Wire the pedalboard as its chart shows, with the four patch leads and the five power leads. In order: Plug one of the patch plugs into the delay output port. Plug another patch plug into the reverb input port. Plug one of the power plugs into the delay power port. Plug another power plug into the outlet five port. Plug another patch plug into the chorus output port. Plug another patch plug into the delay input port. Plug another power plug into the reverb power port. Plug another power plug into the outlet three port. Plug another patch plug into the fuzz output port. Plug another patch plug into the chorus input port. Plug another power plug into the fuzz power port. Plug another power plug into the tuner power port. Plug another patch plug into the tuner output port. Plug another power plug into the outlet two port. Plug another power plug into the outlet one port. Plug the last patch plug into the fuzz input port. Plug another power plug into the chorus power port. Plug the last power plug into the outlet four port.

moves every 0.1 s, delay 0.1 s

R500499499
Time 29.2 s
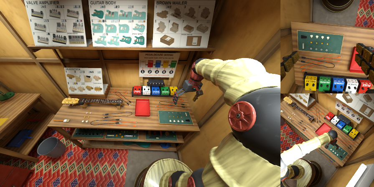C545 R575631361500600500400500490132e546531265

B502502500
B509506500
B517512500
R497499502 B525519500
B531523500
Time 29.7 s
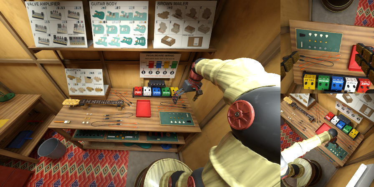C545 R574632362499600500400499490132e546531265

B536526500
B538528500
B538529500
B536527500
B533524499
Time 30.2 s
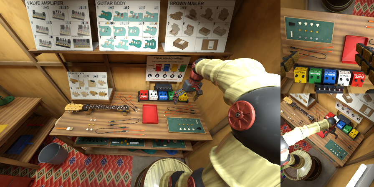C545 R575631361500600500400500490132e548531263

B527520499
B519514500
B511508500
hold
hold
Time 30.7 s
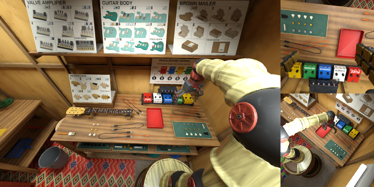C545 R575631360500600500400500491132e547530263

hold
hold
hold
hold
hold
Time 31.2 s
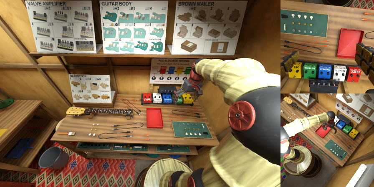C545 R575631361500600500400500490132e546531265

hold
R511508503500500500460
R522520508500501500460
R533530513500507500460
R539534516501515500500
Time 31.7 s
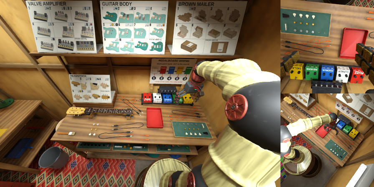C545 R581637364500600500400500492132e548532269

R542537516501523499500
R542537515501530499460
R541536514501535499460
R540536514501538499460
R539535515501539498460
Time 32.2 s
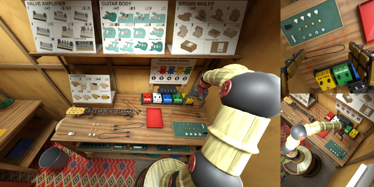C545 R604658372499600499410499544101e560539287

R537533514501539498460
R537532514501539499460
R538532514501540499460
R540532516501540499460
R542532517500538499466
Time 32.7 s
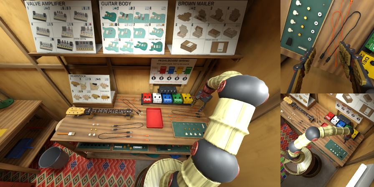C545 R625678380499600500464500593055e575552303

R544531517500535499500
R544528517501532499500
R539521515502524499500
R531514512501515498500
R521509508501507498500
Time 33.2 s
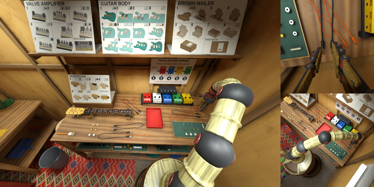C545 R647694389499600500520501598026e591571315

R514505506
R509501503
R506500501
hold
R500499500
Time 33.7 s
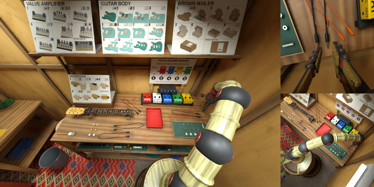C545 R654697392500600500523500597026e596577318

hold
hold
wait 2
R498497498
R498496497
hold
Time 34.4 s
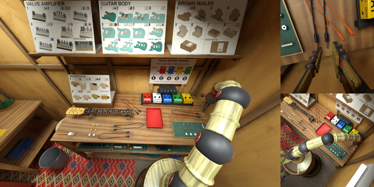C545 R654697392500600500523500597026e596577318

hold
hold
R493513502500500500492
R486528505
R485539505
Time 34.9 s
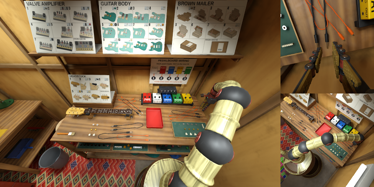C545 R653698392500600501523499597026e596578319

R489537504500499500500
R494532500
R498521499
R499513499
R499508499
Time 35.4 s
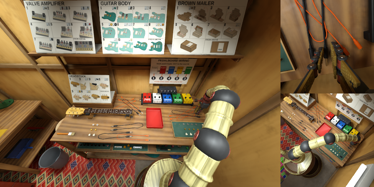C545 R648717394500600499522501597018e597587324

hold
hold
R499507501
hold
hold
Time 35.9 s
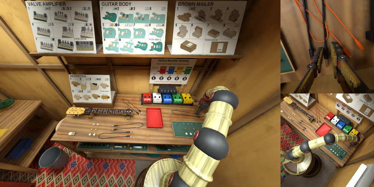C545 R649718395500600499522501597019e598589326

hold
hold
hold
hold
hold
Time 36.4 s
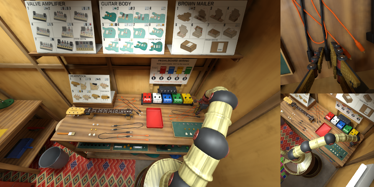C545 R649720395500600499522501597017e598590325

hold
hold
hold
hold
hold
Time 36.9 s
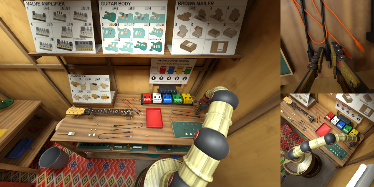C545 R648720394500600500522500597018e597589325

hold
hold
hold
hold
hold
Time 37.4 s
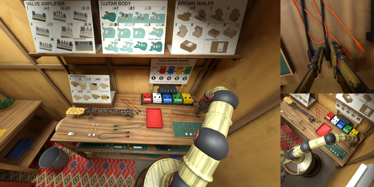C545 R648720394500600500522500597018e597589325

hold
hold
R496496500
R494495500
R495497500
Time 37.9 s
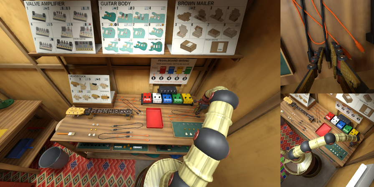C545 R647719394500600500522500597018e597589324

R497500499
R499501499
hold
hold
hold
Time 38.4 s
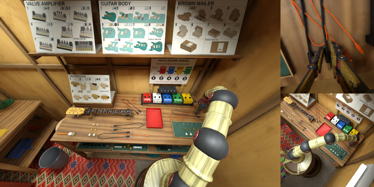C545 R647720394500600500522500597018e596588325

R499498499500500500482
hold
hold
hold
hold
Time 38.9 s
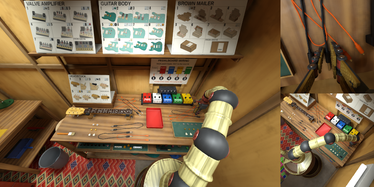C545 R647720394499600500522500597017e596588325

hold
hold
hold
hold
R499498498
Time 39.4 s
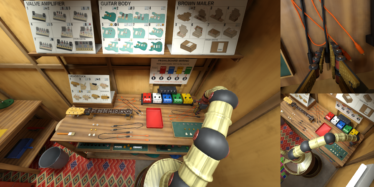C545 R647720394500600500522500597012e596588325

R499498497
R499498497
R499498497
hold
hold
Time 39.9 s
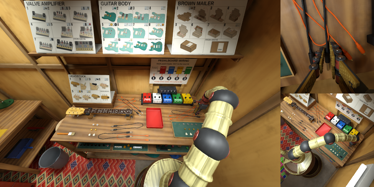C545 R647720394500600500522500598012e596588324

hold
R499483498501497499500
R498469497501492499500
R498466496500479499500
R497475495499466500500
R497476497499460499500
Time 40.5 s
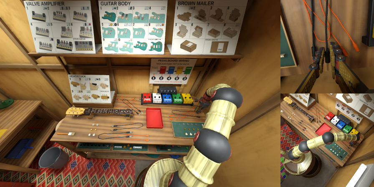C545 R646710393501600501506499600012e594581321

R496475498500459498500
R492476501501459498500
R489479504501459498500
R489482503501458499500
R491486500501459499500
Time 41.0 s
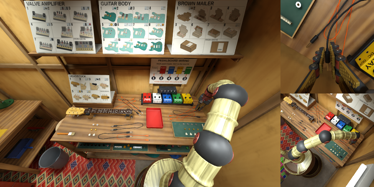C545 R643699394503600503435500576012e589573318

R492497503501459499500
R491508507501461500500
R493512508501469500500
R495510507501479500500
R495505504501489500500
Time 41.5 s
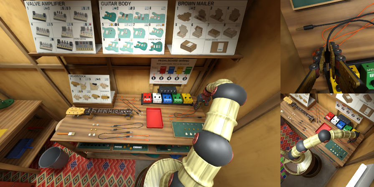C545 R639700397500600506401500514012e589573318

R496502501501496499500
hold
R499499499500500500500
hold
hold
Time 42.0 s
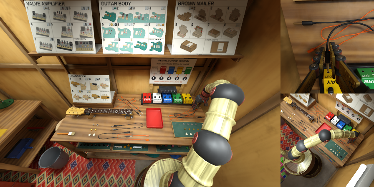C545 R638702398500600507400500503012e589574319

hold
R499506504491500500500
R499514510484501500500
R499517513487501500500
R499512511
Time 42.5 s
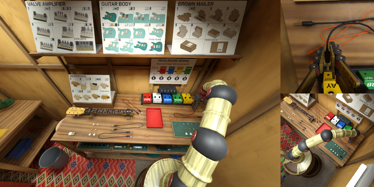C545 R638705401499600495400500504012e590583327

R500503507
R499499505
R499498506
R499499507
R500499507
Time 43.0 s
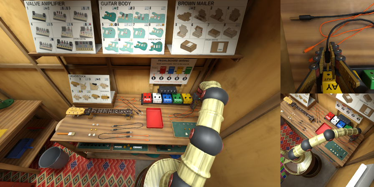C545 R638709406499600491400500504012e590590331

R500499508
hold
hold
hold
R499498501
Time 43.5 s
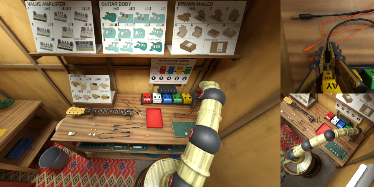C545 R639709408499599489400499504012e591593334

R499497495504500499500
R498497492510500499500
R498496490515499500500
R498493491511499500500
R499492495505500500500
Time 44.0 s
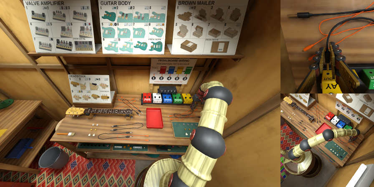C545 R638709404500600502400500503012e590583325

hold
R499499500
hold
hold
R499496498500500500500
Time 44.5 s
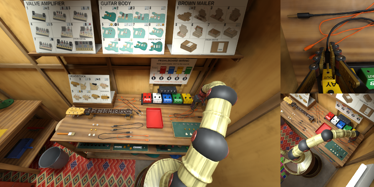C545 R638708403500600506400500503012e590581324

R499497498
hold
R499498499495500500500
R499496498483499500500
R499494498474499500500
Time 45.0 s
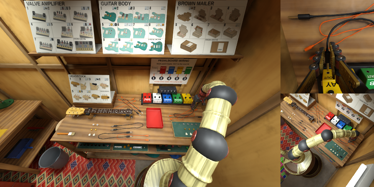C545 R638708403500600503400500503012e590582325

R500496502481500500500
R500499505
R499497504
R499496503
R499497505
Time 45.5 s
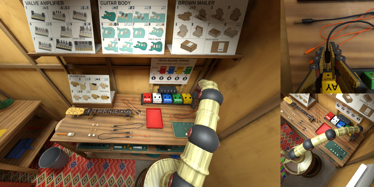C545 R638707404499598478400500503012e590596334

R499499507
hold
hold
R500498507
R500498512
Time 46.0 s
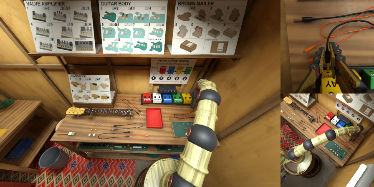C545 R638707407499597478400499503012e591599337

R500498517
R500499521
R500500522
R500501521
R500501524
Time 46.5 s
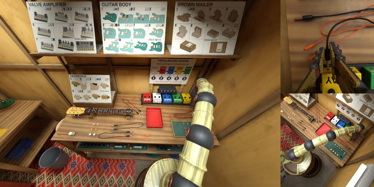C545 R639706412498597474400499503012e592608343

R500502526
R500502526
hold
R500504520508500498500
R499505506
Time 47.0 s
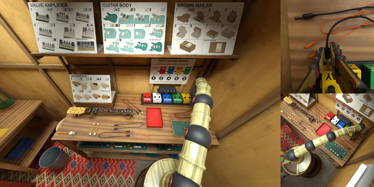C544 R639705416498596473400499503013e592614348

R498504503
hold
R498503504
hold
hold
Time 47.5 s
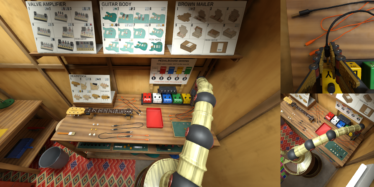C545 R639705414499597476400500503013e591607342

R498498498
R497494491503501500500
R497492486505501500500
R498491483508500500500
R498492484512500500500
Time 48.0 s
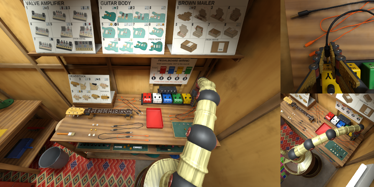C545 R638705409499598480400500504013e590598335

R498497487515500500500
R499502491517499500500
R499505494518500500500
R499505496518500500500
R499505498517500500500
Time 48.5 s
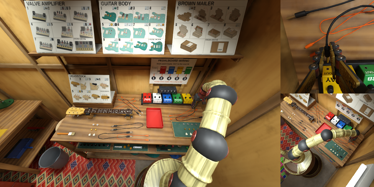C545 R638705404500600509400500504013e589579323

R499504499515500500500
R499503500512500500500
R500501500507500500500
Re500506498
hold
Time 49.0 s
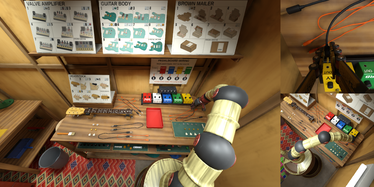C545 R638708404501595532400500504013e590575316

hold
hold
hold
R499498503503500500500
R499497507505501499500
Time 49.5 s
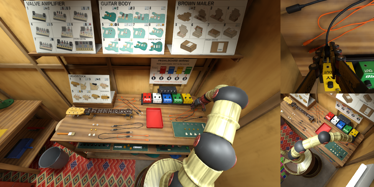C545 R638708404501595532400500504013e589575315

R500497507
R500497506
R499498505
R499498505
R500497505
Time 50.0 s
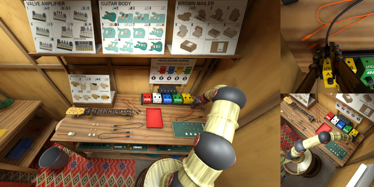C545 R638708408502593536400500505013e589576316

R500497504
hold
hold
hold
R499498498
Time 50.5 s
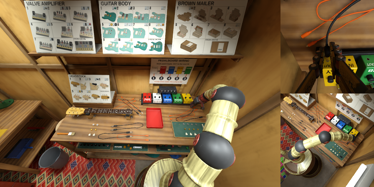C545 R638708410502593536400500505013e589577317

hold
R499498500
R499498504
R499498507
R499498507
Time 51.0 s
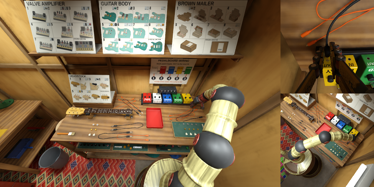C545 R638708411502593536400500505013e589577318

R500499506
hold
hold
hold
R499498501500501500510
R499498501500501500505
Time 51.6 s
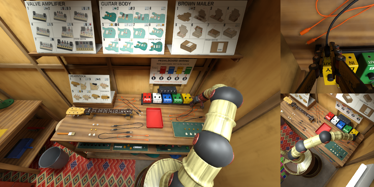C545 R639708413502593536400500505013e590578320

R500498501500500500500
hold
R499498499
hold
hold
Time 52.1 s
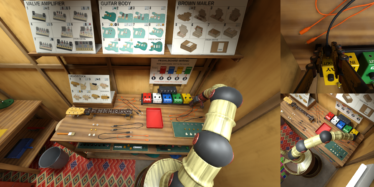C545 R639708413502593536400500505020e590579319

hold
hold
hold
R498498497487500501500
R498497493473500501500
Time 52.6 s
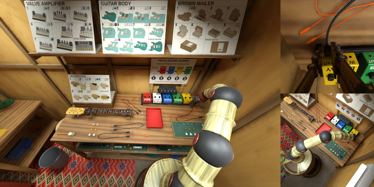C545 R638708413501594534400499505018e590578319

R500497493469500500500
R501498494480500500500
hold
hold
hold
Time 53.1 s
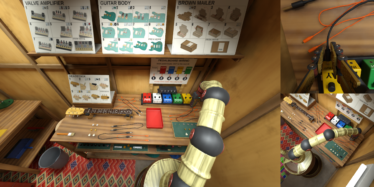C545 R638707410500600500400500505018e590588329

hold
hold
R499499501
R499499500
hold
